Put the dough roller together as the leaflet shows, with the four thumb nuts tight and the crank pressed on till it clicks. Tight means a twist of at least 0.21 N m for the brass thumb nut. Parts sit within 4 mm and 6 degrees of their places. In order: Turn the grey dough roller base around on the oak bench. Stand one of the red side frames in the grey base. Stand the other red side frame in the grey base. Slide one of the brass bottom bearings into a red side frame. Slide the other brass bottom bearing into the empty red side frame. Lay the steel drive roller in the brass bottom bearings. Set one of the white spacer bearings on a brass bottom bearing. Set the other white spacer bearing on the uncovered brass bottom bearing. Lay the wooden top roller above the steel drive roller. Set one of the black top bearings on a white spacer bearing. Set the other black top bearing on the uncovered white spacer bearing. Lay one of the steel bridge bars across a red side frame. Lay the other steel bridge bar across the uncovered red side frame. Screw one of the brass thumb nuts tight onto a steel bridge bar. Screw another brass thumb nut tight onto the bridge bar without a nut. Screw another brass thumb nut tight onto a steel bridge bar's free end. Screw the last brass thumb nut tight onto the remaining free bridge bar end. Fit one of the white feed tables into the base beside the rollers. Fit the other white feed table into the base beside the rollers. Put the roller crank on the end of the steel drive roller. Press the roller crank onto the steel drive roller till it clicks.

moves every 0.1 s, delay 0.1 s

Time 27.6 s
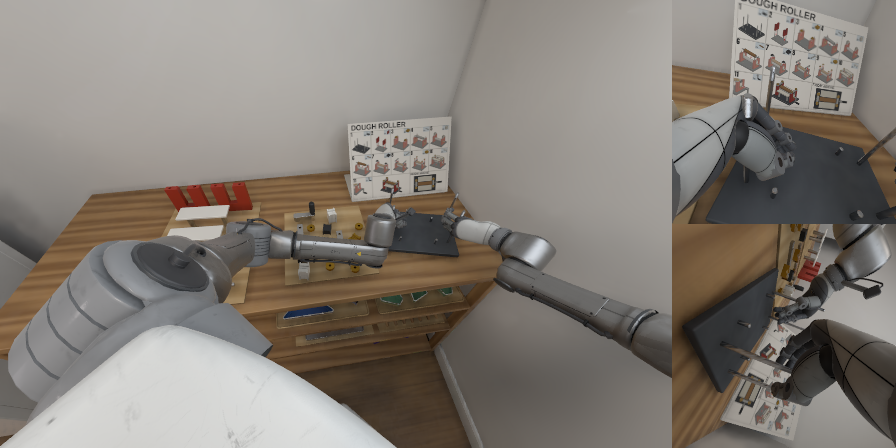C547 R594644384512535593401500513026t515529634i525572635m507572635r489572631e619585257 L554656394567570524534500406000t517462632i525445636m506448635r489449632e444616336 E536547

Lt509460477i494523486m499512492
Lt508465479i494520488
Rt500503500i500496500m500496500r500497500 Lt505477487i494516491m500505497
R500499497t501505500i500495500m500495500r500495500 Lt503487493i496514494m500500501
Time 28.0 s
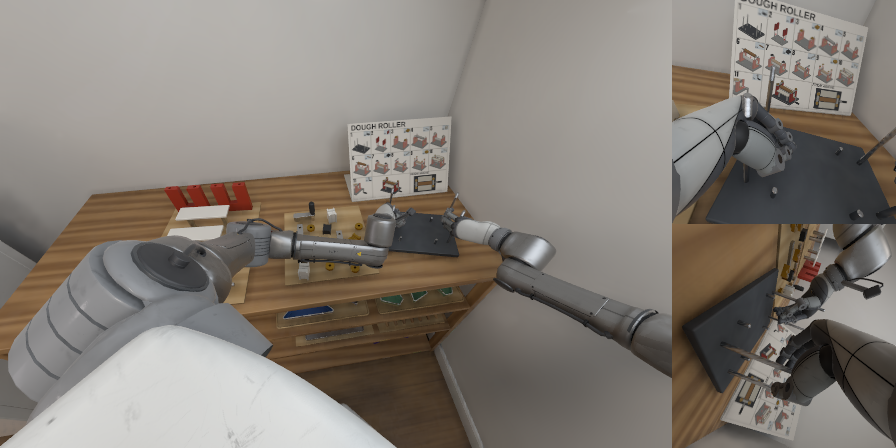C547 R594644384512535593401500513026t515529634i525572635m507572635r489572631e619585256 L554656394567570524534500406000t519451628i525446635m506456630r489449632e444617336 E536547

Ri500495500m500495500r500495500 Lt501494496i498511496m500498502
R500499497t501504500i500494500m500495500r500495500 Lt500502500i499506499m500496503
R500498496t501504500i500495500m500495500r500495500 L501499499t498509502i500501500m500494503
R500499495i500494500m500494500r500495500 L501499500t498510503i500498501m500494504
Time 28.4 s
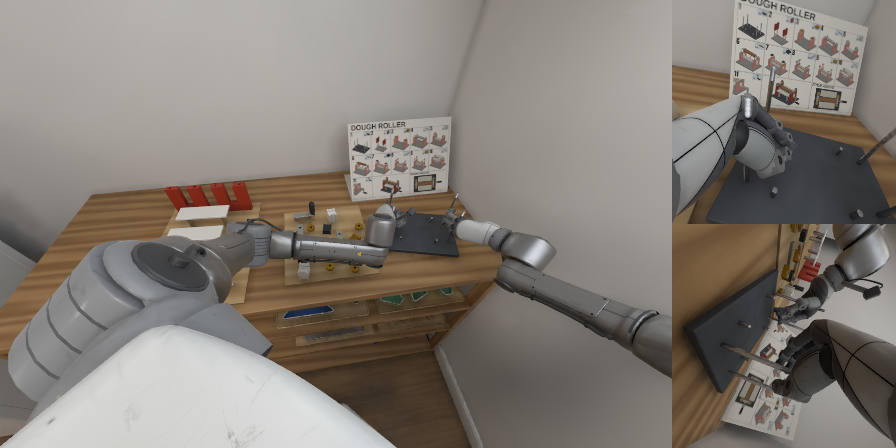C547 R594644384512535593401500513015t516535634i525566636m507566636r489567631e619585256 L554656394567570524534500406000t518453629i526447635m506455632r489449632e444616336 E536547

R500499494t501504500i500494500m500494500r500495500 Lm500494503
R500499493t501504501i500494500m500494500r500495500 L501499500i499500500
R500499491t501504500i500494499m500495499r500495500 L501499501t503484494i497511495m500505497
R500500489t501505500r500495500 L503499503500501501500t507466483i494521489m500510494
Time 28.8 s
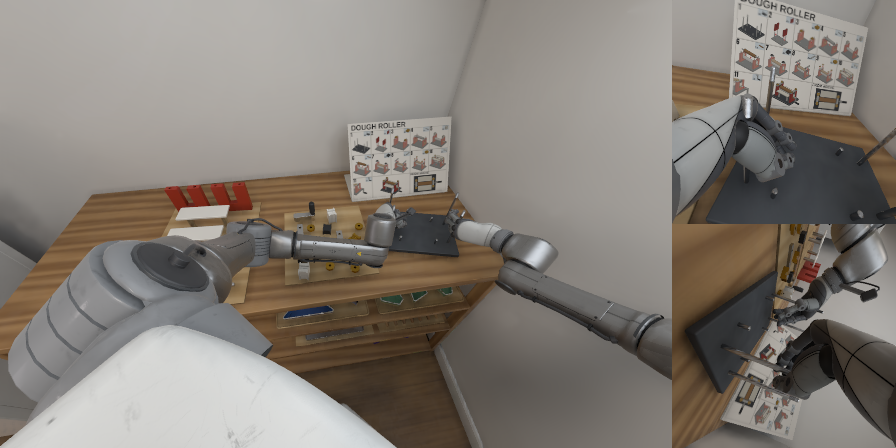C547 R594643382512535593401500513001t517540635i525557636m507557636r489559631e621586254 L554656394567570524534500406000t517463631i525446636m506449635r489449632e444616336 E536547

R500500488500501500500t500503500i499498500m500499500r500496500 L504499506500502501500t509461476i494523486m499512492
R501500488500502500500t501514495i497490496m500497498r500494500 L505499508500503501500t506471484i495519490m499508495
R501500488500503500500t504532484i494477489m499491495r500496500 L506499510499504501500t504481490i496515493m499503499
R501500488500503500500t507547470i493468482m498483490r501491496 L508499511498506501500t502489494i498511495m499500500
